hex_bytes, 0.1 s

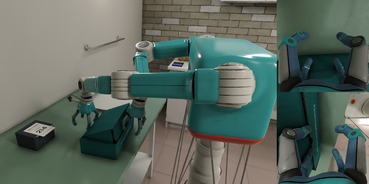R -19 521 789, -20 98 5, 49 15 -86, 71, tips 0 -42 123, 43 0 123, 0 43 123, -38 0 122. L -254 532 849, -17 98 12, -48 -19 86, 81, tips 0 46 123, 46 0 123, 0 -48 123, -47 0 123. Base. Camera 605, 1 40 92, 100 -2 0

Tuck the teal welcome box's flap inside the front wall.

80980D80D80080080065E8008008008008008008008127FF7F580080C800800800800800800592800800800800800800800800800800800800800800800
